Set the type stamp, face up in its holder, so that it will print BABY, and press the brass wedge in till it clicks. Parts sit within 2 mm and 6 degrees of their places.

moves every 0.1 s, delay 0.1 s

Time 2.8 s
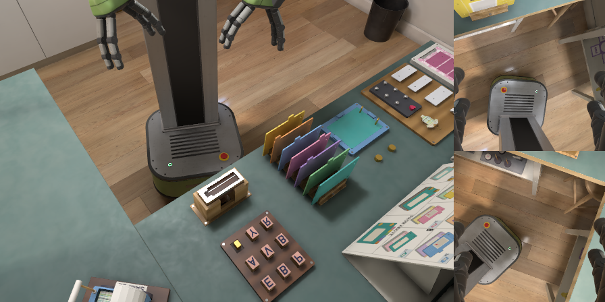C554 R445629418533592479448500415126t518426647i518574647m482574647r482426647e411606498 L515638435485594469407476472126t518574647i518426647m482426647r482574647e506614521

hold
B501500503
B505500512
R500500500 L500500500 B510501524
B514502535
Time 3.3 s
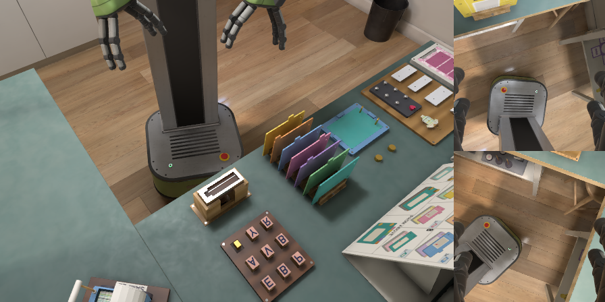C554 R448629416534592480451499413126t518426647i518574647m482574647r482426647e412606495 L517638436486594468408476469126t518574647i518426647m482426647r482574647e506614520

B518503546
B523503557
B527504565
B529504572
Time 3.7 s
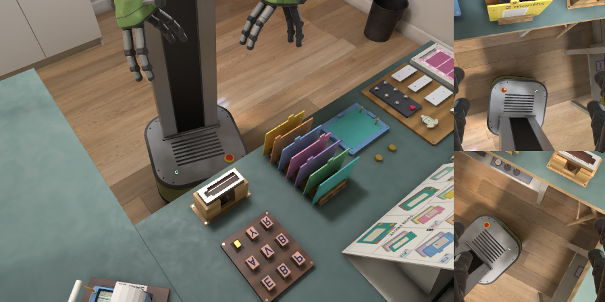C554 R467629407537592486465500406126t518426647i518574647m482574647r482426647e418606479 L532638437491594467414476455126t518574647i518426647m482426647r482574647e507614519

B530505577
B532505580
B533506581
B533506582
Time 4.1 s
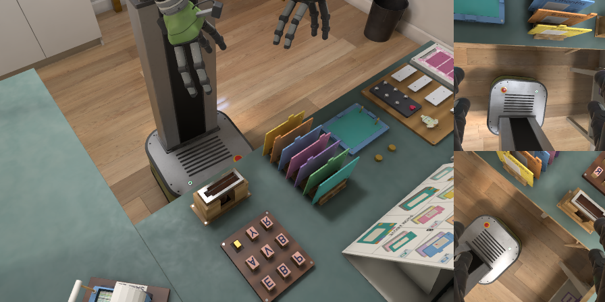C554 R492629399539592493484500401126t518426647i518574647m482574647r482426647e428606464 L550638442498594466425476439126t518574647i518426647m482426647r482574647e509614518

B531506580
B530505575
B527504569
B524503561
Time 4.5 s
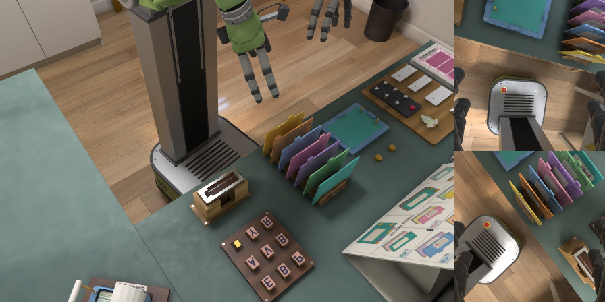C554 R522629398539592502506500400126t518426647i518574647m482574647r482426647e445606446 L569639452505594466440476424126t518574647i518426647m482426647r482574647e511614517

B520503552
B517502542
B513501531
B508501518
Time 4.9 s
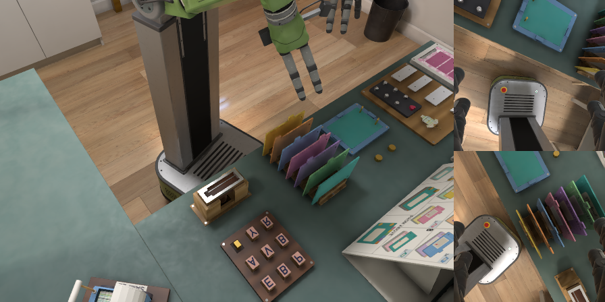C554 R540629400538592508520500402126t518426647i518574647m482574647r482426647e459606436 L579639461510594467452476416126t518574647i518426647m482426647r482574647e513614517

hold
hold
hold
hold
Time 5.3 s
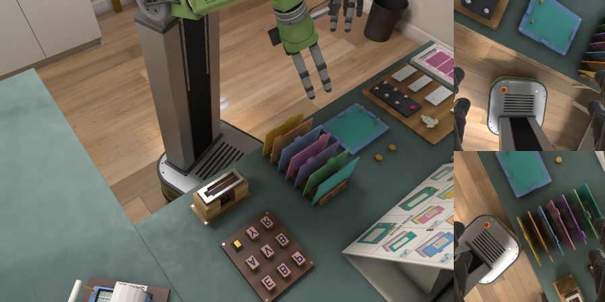C554 R543629401538592508522500403126t518426647i518574647m482574647r482426647e462606435 L580639462511594467454476415126t518574647i518426647m482426647r482574647e514614517

hold
hold
R501502497498498500500t500501500i500499500m500499500r500501500
R500503495496494501500t500507500i500494500m500494500r500506500
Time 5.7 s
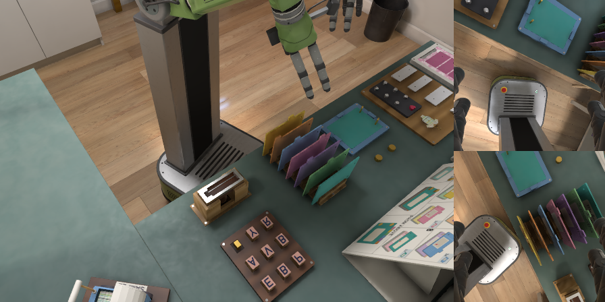C554 R543629401538592508523499403126t518426647i518574647m482574647r482426647e462606435 L580639462511594467453476415126t518574647i518426647m482426647r482574647e514614517

R498505492494490501500t500512500i500488500m500488500r500512500
R497507490493488501500t500511500i500489500m500489500r500511500
R497508488491486502500t500509499i500489499m500489499r500511499
R498509487490484502500t500506500i500489500m500489500r500511500
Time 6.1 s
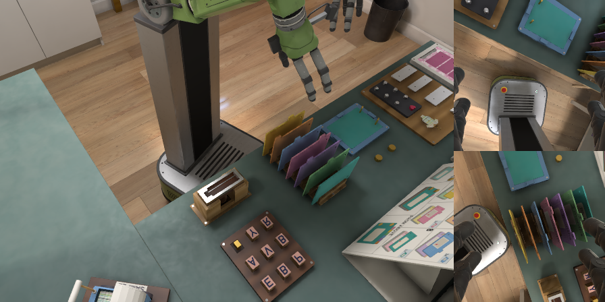C554 R542632397536593506537491407107t518438647i518562647m482562647r482438647e463607434 L580638462511594467453476415126t518574647i518426647m482426647r482574647e514614517

R498509486490483503500t500505500i500489500m500489500r500511500
R497509485490483503500t500505500i500488500m500488500r500512500
R497509486490483503500t500507500i500489500m500489500r500511500
R497509486491483503500t500508500i500489500m500489500r500511500
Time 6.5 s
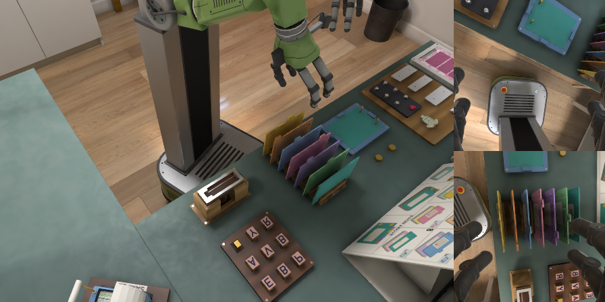C554 R541636391532595500558481421087t518445647i518548647m482548647r482452647e466610432 L580639462511594467453476415126t518574647i518426647m482426647r482574647e514614517

R496508486491484504500t500508500i500488500m500488500r500512500
R496507486491484504500t500509500i500488500m500488500r500512500
R496508487492483504500t500509500i500488500m500488500r500512500
R496508486492483505500t500509500i500489500m500489500r500511500
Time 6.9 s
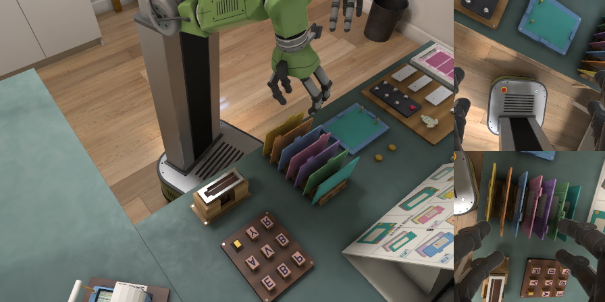C554 R540639385528596496576475440063t518456647i518535647m482535647r482465647e468613431 L580639462511594467453476415126t518574647i518426647m482426647r482574647e514614517

R496507486492483505500t500511500i500495500m500495500r500505500e508509494 Le500499500
R496507486492483505500t500512500i500495500m500495500r500505500
R496507486493483505500t500512500
R495506487493483506500t500505498i500488497m500488497r500512497
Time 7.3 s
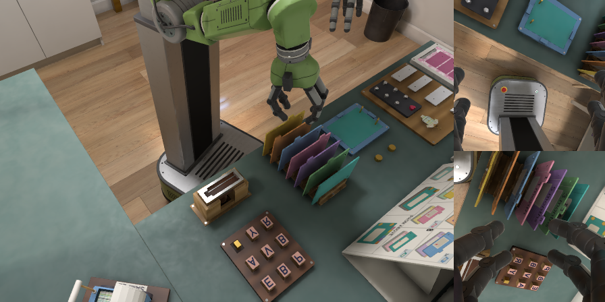C554 R538643379523597491590476464041t518469647i518527647m482527647r482473647e471616429 L580639462511594467453476415126t518574647i518426647m482426647r482574647e514614517

R495506487493482506500t500502500i500499500m500499500r500501500
R495506486494482506500t500502500
R495506486494483506500t500502501
R495506486494483507500
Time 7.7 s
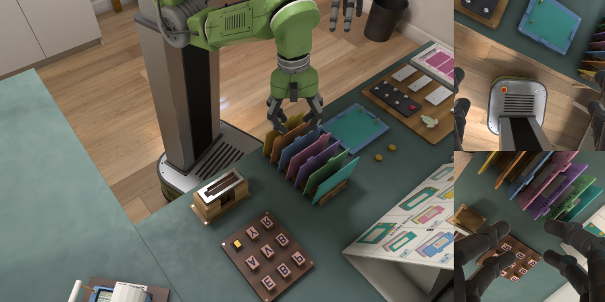C554 R536646373517598488598482491034t518474646i518524647m482524647r482476647e474618427 L580639462511594467453476415126t518574647i518426647m482426647r482574647e514614517

R495505487494482507500
R494505487495482507500
R494505487496483507500
R494504487496483507500
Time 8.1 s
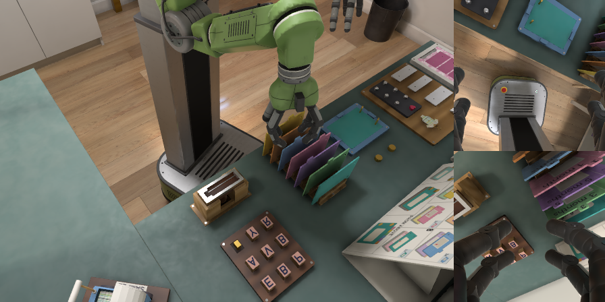C554 R534648367511598484598492517034t518475647i518525647m482525647r482475647e476620424 L580639462511594467453476415126t518574647i518426647m482426647r482574647e514614517

R493504487496483507500
R493504487496482508500
R494504487496482508500
R494504487497483508500
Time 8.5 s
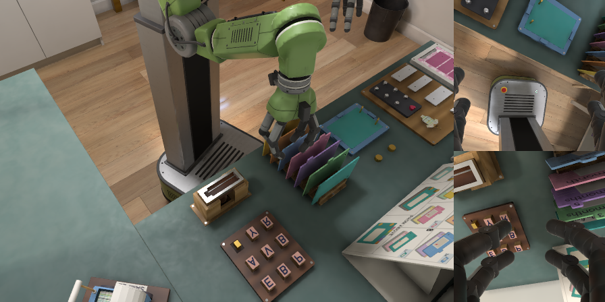C554 R532650361505598481591504542034t518475647i518525647m482525647r482475647e478621422 L580639462511594467453476415126t518574647i518426647m482426647r482574647e514614517

R494503487498483508500
R493503488498483508500
R493503488498483508500
R493503488498482508500
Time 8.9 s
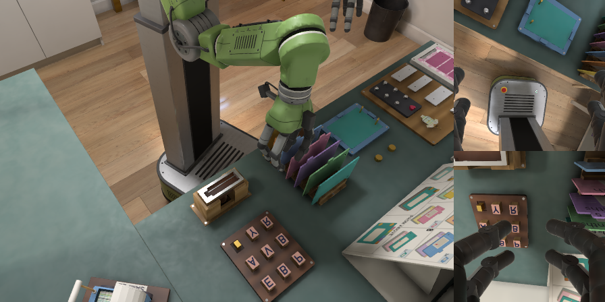C554 R529652355499598478577515563034t518475647i518525647m482525647r482475647e481622420 L580639462511594467453476415126t518574647i518426647m482426647r482574647e514614517

R493502488498482509500
R492501488499483509500
R492500488500483509500
R492500488500483509500
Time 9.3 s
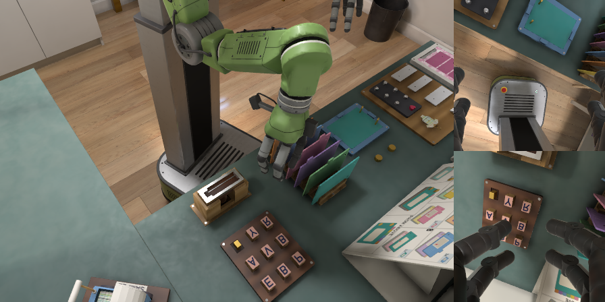C554 R526653350493597476556524579034t518475647i518525647m482525647r482475647e482623417 L580639462511594467453476415126t518574647i518426647m482426647r482574647e514614517

R493500488500483509500
R493499488500483509500
R492499489501483509500
R492499489501483509500
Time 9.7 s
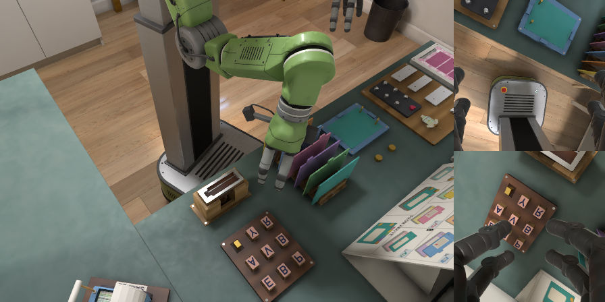C554 R523653344487596474531529591034t518475647i518525647m482525647r482475647e485623414 L580639462511594467453476415126t518574647i518426647m482426647r482574647e514614517

R491501489502483510500
R492502489502483510500
R491504489502483510500
R492505489503484509500
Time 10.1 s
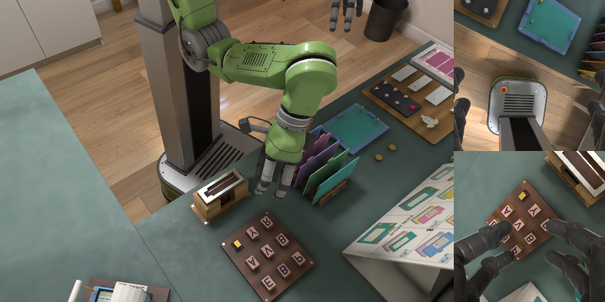C554 R520654339480594472503529596034t518475647i518525647m482525647r482475647e486623412 L580639462511594467453476415126t518574647i518426647m482426647r482574647e514614517

R491507490504484510500
R491508490503483510500
R491510490503483510500
R491511490504484509500
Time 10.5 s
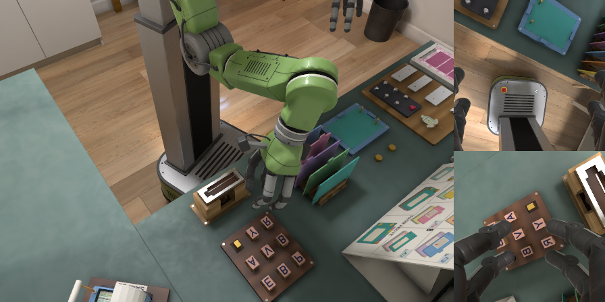C554 R516657334473592472476522595034t518475647i518525647m482525647r482475647e487624410 L580639462511594467453476415126t518574647i518426647m482426647r482574647e514614517

R491512490505484509500
R491513490505484510500
R491515490505484510500
R492517491505485509500
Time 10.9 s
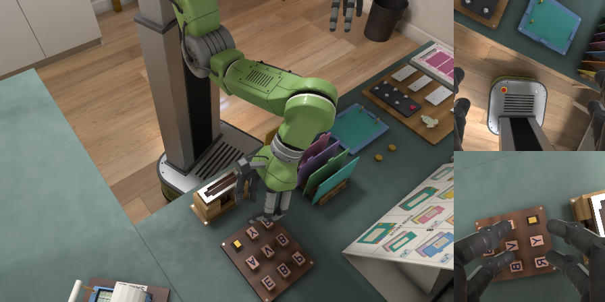C554 R513662330467590472453510588034t518475647i518525647m482525647r482475647e488624408 L580639462511594467453476415126t518574647i518426647m482426647r482574647e514614517

R493525493504488507500
R494532496503491505500
R496529498501495503500
R499520500500498501500
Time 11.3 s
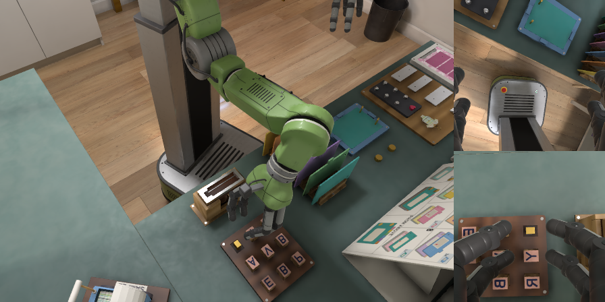C554 R510674326462588472439500579034t518475647i518525647m482525647r482475647e488624407 L580639462511594467453476415126t518574647i518426647m482426647r482574647e514614517

R500510501
hold
R499500501
hold
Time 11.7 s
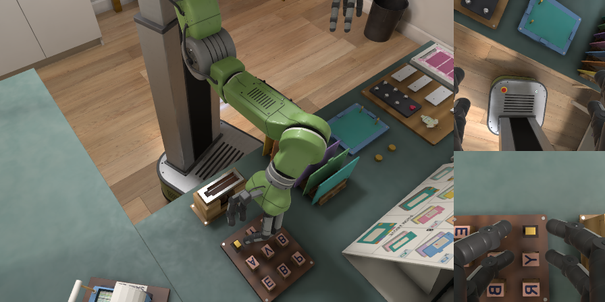C554 R510678326462588471439499579034t518475647i518525647m482525647r482475647e488625407 L580639462511594467453476415126t518574647i518426647m482426647r482574647e513614517

R500501501
R502508503
R504517505499501499500
R504524507
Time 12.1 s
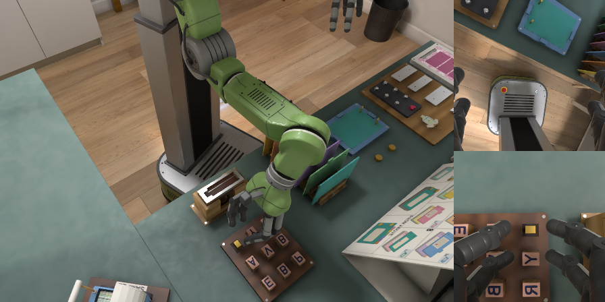C554 R510680327462588471439500579034t518475647i518525647m482525647r482475647e488625407 L580639462511594467453476415126t518574647i518426647m482426647r482574647e514614517

R505525507499501499500
R503522505
R501516502t500503500i500497500m500497500r500503500
R499510501t500505500i500495500m500495500r500505500
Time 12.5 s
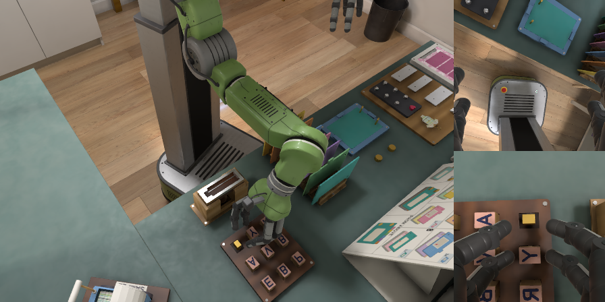C554 R512690329462588471440501580034t518475647i518525647m482525647r482475647e489625408 L580639462511594467453476415126t518574647i518426647m482426647r482574647e514614517

R499505500t500505500i500495500m500495500r500505500
Rt500505500i500495500m500495500r500506500
R500500501t500505500i500495500m500495500r500506500
Rt500505500i500494500m500499500r500501500
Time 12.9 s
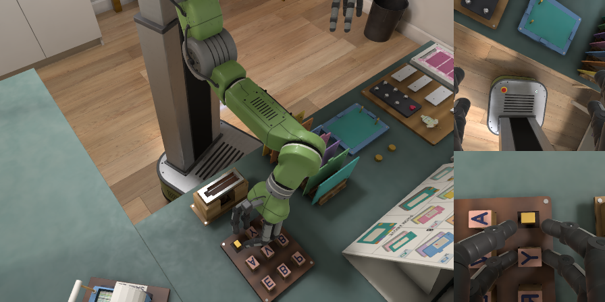C554 R512692329463588471440501580022t518481647i518519647m482520647r482480647e489625407 L580639462511594467453476415126t518574647i518426647m482426647r482574647e514614517

Rt500505500i500494500
Rt500505500i500494500r500500499
Rt500505500i500494500
Rt500505500i500494500
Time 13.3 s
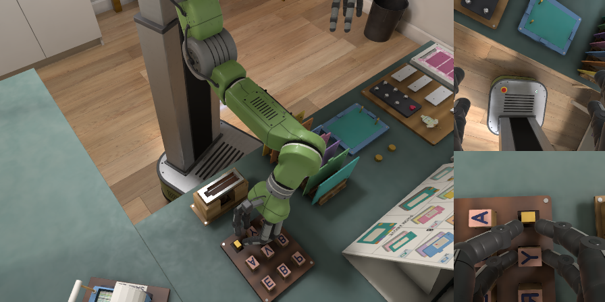C554 R512692329463588471440501580009t518488647i518513647m482520647r482480647e489625407 L580639462511594467453476415126t518574647i518426647m482426647r482574647e514614517

Rt500505500i500494500
Rt500505500i500494500
Rt500501499i500498499m500497499r500502499
Rt500503498i500494497m500492498r500507498
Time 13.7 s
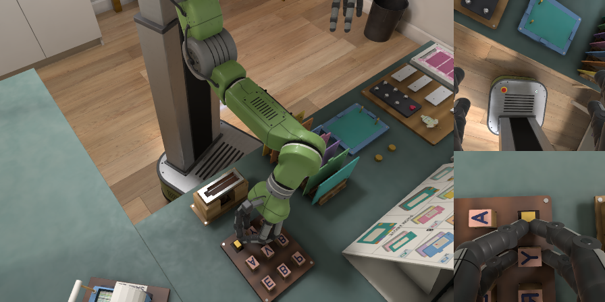C554 R512692329463588471440501580000t518493647i518507647m482520647r482480647e489625407 L580639462511594467453476415126t518574647i518426647m482426647r482574647e514614517

Rt500507496i500489494m500486495r500513496
Rt500510495i500485492m500482493r500518494
Rt500503498i500494497m500492497r500508497
Rt500501500i500497499m500495499r500505499
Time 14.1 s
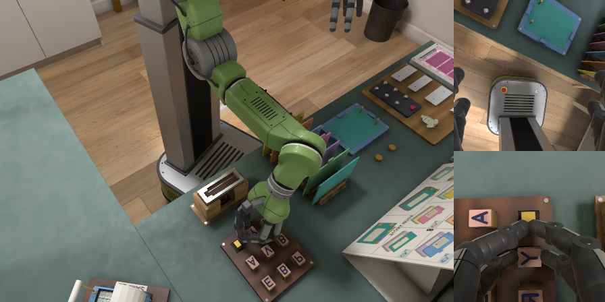C554 R512692329463588471440501580000t518494645i518505646m482518646r482481646e489625407 L580639462511594467453476415126t518574647i518426647m482426647r482574647e514614517

R499497501i500498499
R499489501t500501500
R499480501t500501499m500494498
R499467501
R499457503t500502499
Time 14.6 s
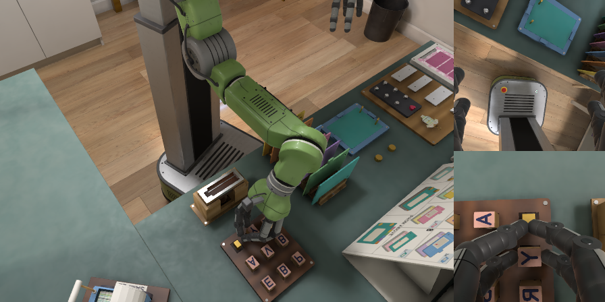C554 R512688329463588470440501580000t518492646i518506646m482519647r482480647e488625408 L580639462511594467453476415126t518574647i518426647m482426647r482574647e514614517

R496452511
R491457523
R485472536
R482486546
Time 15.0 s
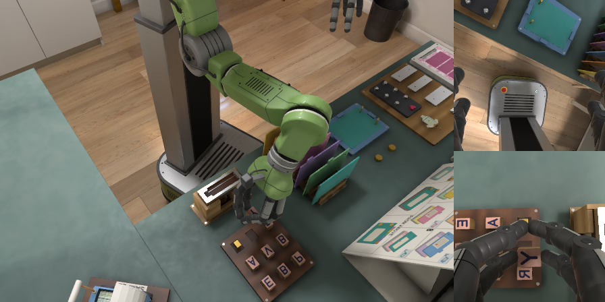C554 R511671333464588470439502580000t518493646i518506646m482519647r482480647e486626412 L580639462511594468453476415126t518574647i518426647m482426647r482574647e514614517

R480495551
R480500549
R485507538
R490513525
